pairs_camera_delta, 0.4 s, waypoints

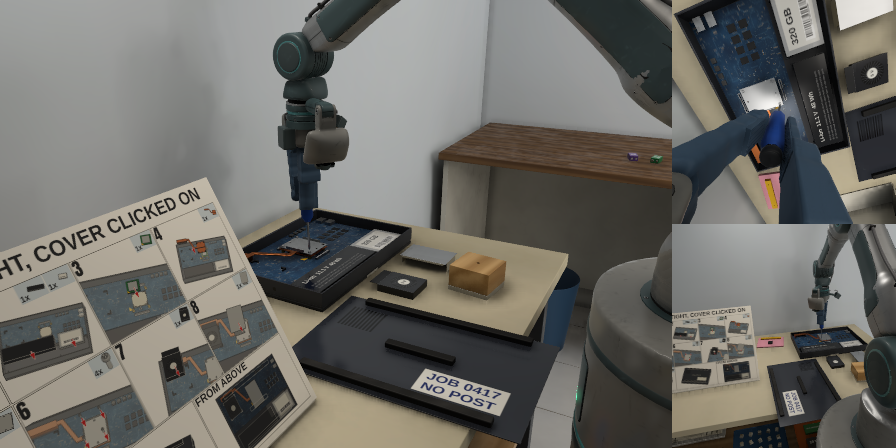R -50 -40 1083, 1 94 35, 40 31 -86, 20. Base. Camera 471, -1 -94 -35

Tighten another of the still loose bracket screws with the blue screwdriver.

position x=+10 y=+0 z=+4 rotation rx=-0.7 ry=-51.4 rz=-19.3 grip=-20 | base forward=+0 left=+0 turn_left=+0.0
